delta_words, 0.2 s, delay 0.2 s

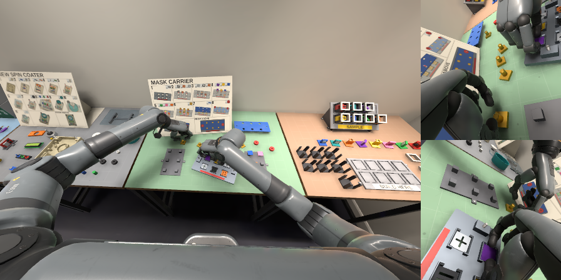R -11 605 369, -1 100 0, -85 -1 52, 9, tips 17 28 108, 25 62 109, 6 44 67, -13 42 60. L -149 588 475, -1 100 1, -93 0 -37, 8, tips 17 -29 108, 25 -64 109, 6 -44 75, -13 -40 67. Base. Camera 618, 0 78 62, 100 0 0

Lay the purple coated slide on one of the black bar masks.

R right 0 open 1t500499500i500501500m500500500r500500500 L right 0t500499499i500500500m500500500r500500499 B500500500
